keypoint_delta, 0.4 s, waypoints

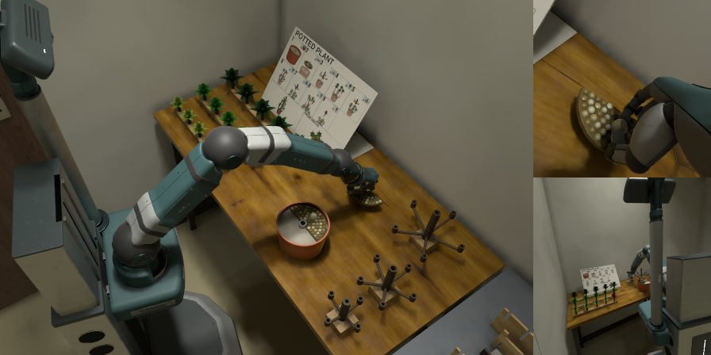R 285 1180 909, 0 100 0, 92 0 39, 7, tips 18 31 107, 19 61 109, 7 44 65. Base. Camera 1976, 0 77 64, 100 0 0

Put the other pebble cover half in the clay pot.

R450434461507499502494499497t501508496i501489494m500501498 B501500500
